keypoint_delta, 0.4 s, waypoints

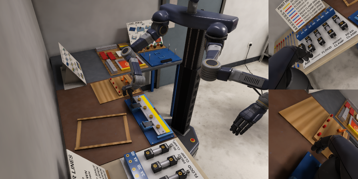R -52 922 1130, 0 100 -1, -57 1 82, 73, tips 15 5 125, 23 92 125, 6 94 125, -10 40 66, -21 39 60. L 530 740 676, 0 100 1, 91 0 42, 96, tips 15 12 123, 21 -106 124, 4 -106 125, -13 -107 122, -28 -104 102. Base. Camera 1014, -1 60 80, 100 1 0

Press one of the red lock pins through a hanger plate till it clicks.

R446496599497501548501500457t500517500i501482500m500480500r500500500l500500500 L500500501500499499500499499
